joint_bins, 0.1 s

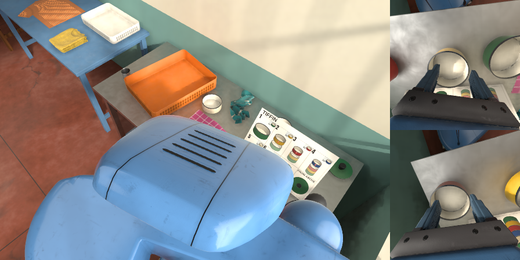R joints 29 -9 119 0 -110 0, 336 -358 108, 0 0 -100, 48 88 0, 68. L joints -42 29 69 0 -99 0, 471 -140 108, 0 0 -100, 67 74 0, 69. Torso joints 776. Base. Camera -133 -39 1298, 55 18 -81, 31 -95 -1

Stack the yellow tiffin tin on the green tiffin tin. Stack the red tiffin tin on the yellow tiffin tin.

129 128 128 128 128 127 184 128 128 128 128 128 128 188 128 128 121 129
